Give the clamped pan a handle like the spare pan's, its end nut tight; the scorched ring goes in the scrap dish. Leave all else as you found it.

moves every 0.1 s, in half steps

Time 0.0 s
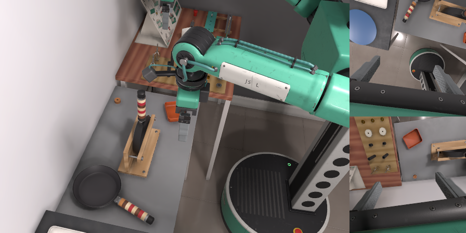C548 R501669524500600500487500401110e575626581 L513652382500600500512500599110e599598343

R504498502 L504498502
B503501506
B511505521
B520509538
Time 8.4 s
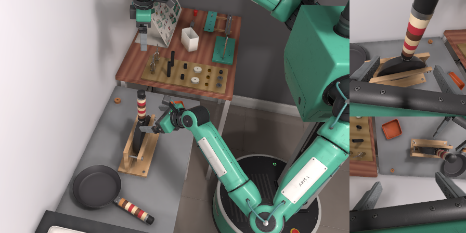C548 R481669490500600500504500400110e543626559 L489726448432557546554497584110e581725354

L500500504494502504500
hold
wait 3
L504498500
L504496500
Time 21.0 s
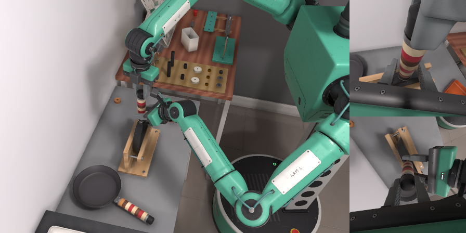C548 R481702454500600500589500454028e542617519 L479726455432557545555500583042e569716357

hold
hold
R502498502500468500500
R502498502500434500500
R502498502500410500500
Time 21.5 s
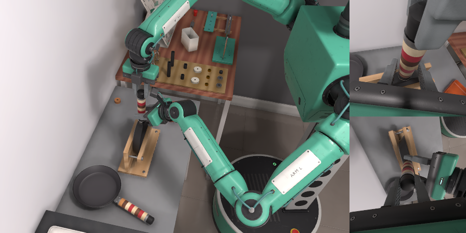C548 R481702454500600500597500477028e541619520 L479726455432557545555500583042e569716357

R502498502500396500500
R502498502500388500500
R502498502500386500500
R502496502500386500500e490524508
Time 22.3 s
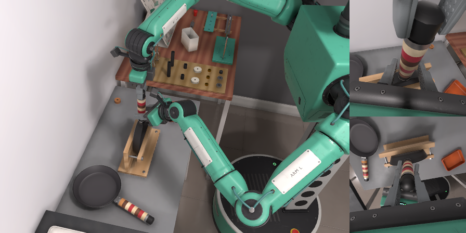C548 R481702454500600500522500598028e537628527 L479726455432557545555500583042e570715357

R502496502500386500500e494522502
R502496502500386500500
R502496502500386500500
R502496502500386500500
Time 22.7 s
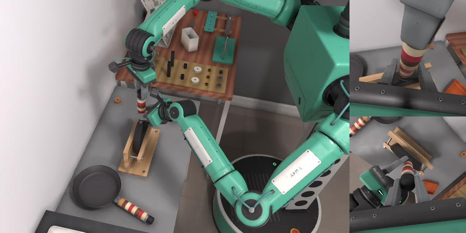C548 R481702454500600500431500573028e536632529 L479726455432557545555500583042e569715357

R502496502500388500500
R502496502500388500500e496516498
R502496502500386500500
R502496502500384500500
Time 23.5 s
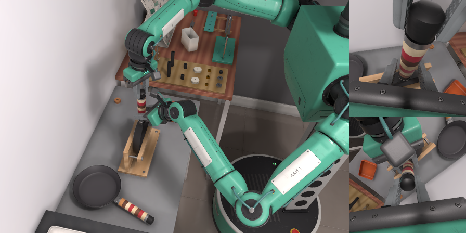C548 R481702454500600500430500428028e534639530 L479726455432557545555500583042e569715357

R502496502500386500500
R502496502500386500500
R502496502500388500500
R502496502500402500500
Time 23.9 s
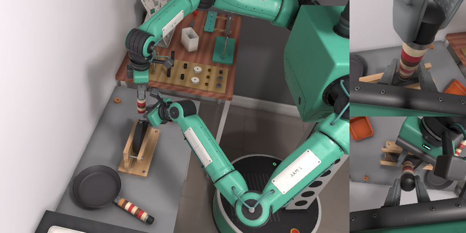C548 R481701454500600500520500402028e534641531 L479726455432557545555500583042e570715357

R502496502500424500510
R502496502500456500500
R502498502500484500500
hold
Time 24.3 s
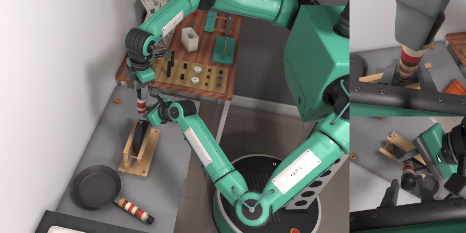C548 R480701454500600500554500416038e534643531 L479726455432557545555500583042e570715357

R504498502500506500500
R504498502498532500500e500492494
R502498502498562500500
R502496500500586500500
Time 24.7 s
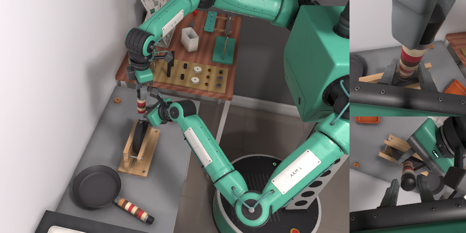C548 R481701454500600499532499405038e534641531 L479726455432557545555500583042e569716357

R504498500500602500500
R502500502500610500500
R502498502500612500500
R504496500500612500500
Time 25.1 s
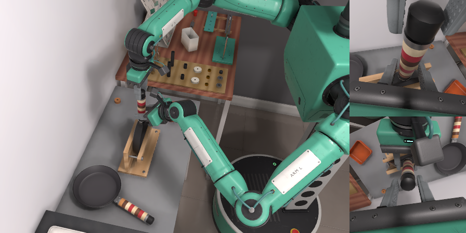C548 R480701454500600500454500411038e534639530 L479726455432557545555500583042e569715357

R504498500500612500500
R502498502500612500500e504486492
R502498502498612500500
R502498502500612500500
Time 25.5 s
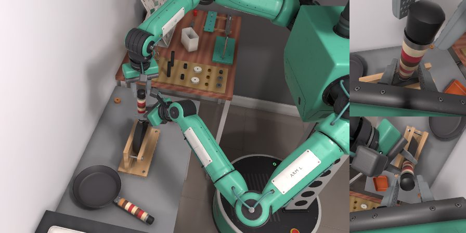C548 R481701454500600500403500477038e535636530 L479726455432557545555500583042e569715357

R502498502500612500500
R502498502500612500500
R504498502500612500500
R502498502500612500500
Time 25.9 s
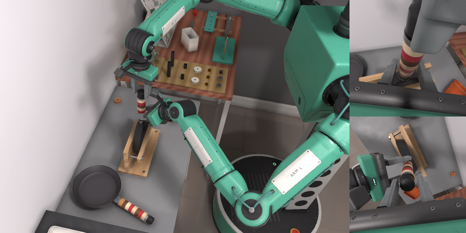C548 R481701454501600500419500558038e536633529 L479726455432557545555500583042e569715357

R502496500500612500500e506482486
R502498502500610500500
R504498502500610502500
R504498502500612500500
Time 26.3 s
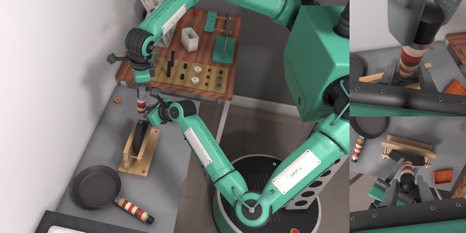C548 R481701454500600500490500599038e537629527 L479726455432557545555500583042e569716357

R502498500500612500500
R502498500500612500500
R504498502500610500500
R502498502500612500500e508482482
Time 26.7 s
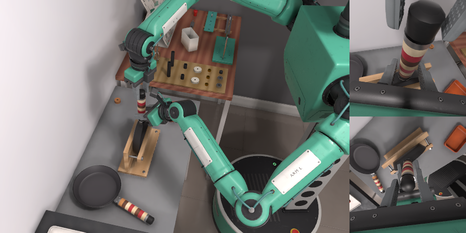C548 R481702454500600500568500573038e538625525 L479726455432557545555500583042e569716357

R502496502500608500500
R502496502500594500500
R502498502500576500463
R502498502500544500500
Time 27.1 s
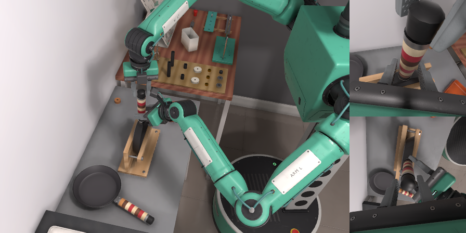C548 R481701454500600500599500517038e540621522 L479726455432557545555500583042e569715357

hold
R502498502
hold
hold
R502498502500470500500
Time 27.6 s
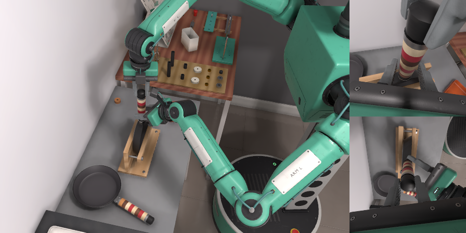C548 R481701454500600500600500505028e540620522 L479726455432557545555500583042e569716357

R502498502500436500500
R502498502500412500500
R502498502500396500500
R502498502500390500500
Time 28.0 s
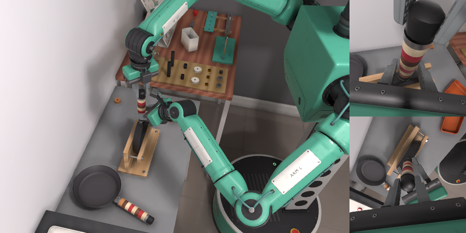C548 R481701454500600500578500562028e538624525 L479726455432557545555500583042e569716357

R502498502500390500500e492522504
R502498502500388500500
R502498502500388500500
R502498502500388500500
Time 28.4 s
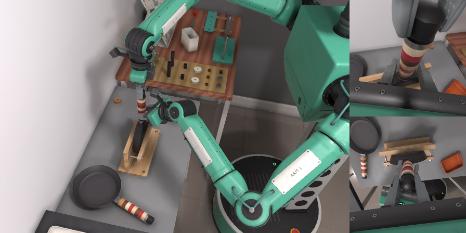C548 R481701454500600500505500600028e537628527 L479726455432557545555500583042e569715357

R502498502500388500500
R502498502500388500500
R502498502500388500500e496518500
R502498502500388500500
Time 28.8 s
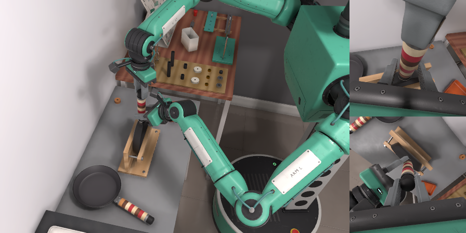C548 R481701454500600500428500570028e536632528 L479726455432557545555500583042e569715357

R502498502500388500500
R502498502500388500500
R502498504500388502500
R502498504500390502500
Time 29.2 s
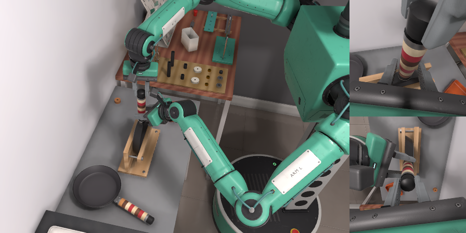C548 R481701454500600500400500492028e535636530 L479726455432557545555500583042e569715357

R502498504500388502500e496514498
R502498502500388502500
R502498502500388502500
R500498502500388502500
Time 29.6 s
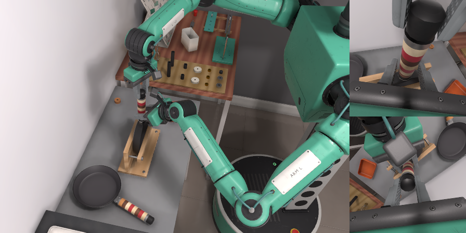C548 R481701454500600500441500420028e534639530 L479726455432557545555500583042e569716357

R500498502500388500500
R500498502498388500500
R500498502498390500500e498510498
R500498502500404502500
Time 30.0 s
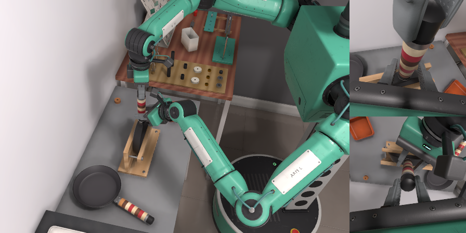C548 R481701454501600500521500402028e534641531 L479726455432557545555500583042e569715357

R500498502500424502510
R500498502498458500509
R502498502498486500500
hold
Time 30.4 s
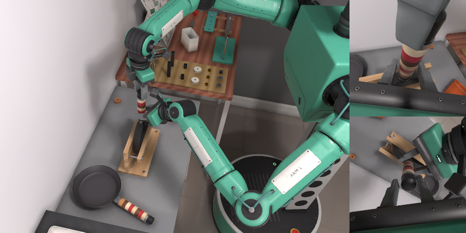C548 R480701454501600499554499416037e534642531 L479726455432557545555500583042e569715357

R504496500500506502500
R502496500500532500500
R502498502500560500500
R502500502500586500500
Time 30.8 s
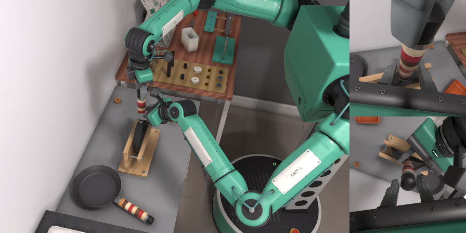C548 R480701454500600500532500405037e534642531 L479726455432557545555500583042e569715357

R504498502500604500500
R504498500500610500500e502488490
R504498500500612500500
R502498502500612500500
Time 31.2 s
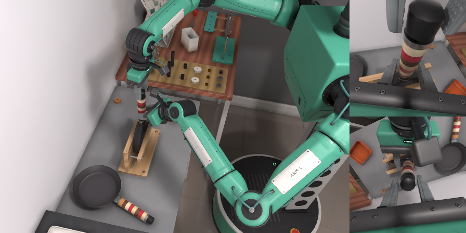C548 R481701454500600500453500412037e534639530 L479726455432557545555500583042e569715357

R502498502498610500500
R502498502498612500500
R502498502500612500500e502488488
R504498500500610500500
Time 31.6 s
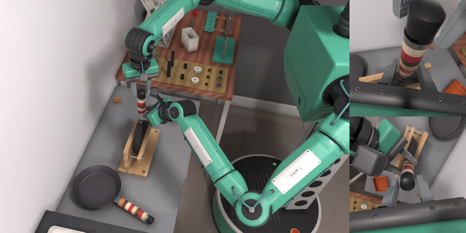C548 R480701454500600500403500476037e535636530 L479726455432557545555500583042e569715357

R504496500500612500500
R502498502500612500500
R502498502500612500500
R502498502500612500500e504486488
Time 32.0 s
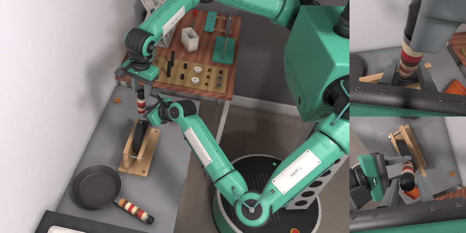C548 R481701454500600500418500558037e535634529 L479726455432557545555500583042e569715357

R502498502500612500500
R502498502500612500500
R504498502500612500500
R502496502500612500500e506482486
